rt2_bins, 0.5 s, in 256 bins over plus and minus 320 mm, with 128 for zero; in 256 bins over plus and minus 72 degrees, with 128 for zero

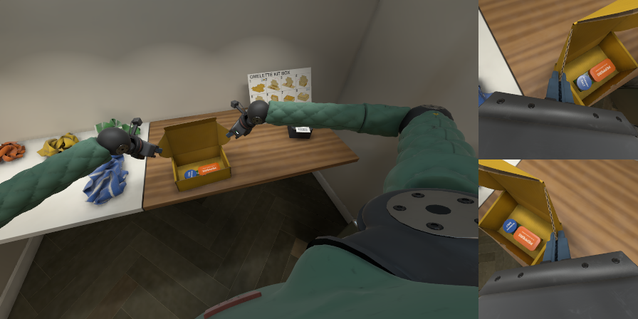R 739 -319 177, 55 35 -76, 58 -81 5, 2. L 786 -9 178, 42 -49 -76, -79 -61 -5, 2. Camera 131 -40 718, 60 -33 -73, -48 -88 0

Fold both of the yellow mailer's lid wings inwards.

0 120 141 124 137 117 69 255 116 118 124 116 119 187 255
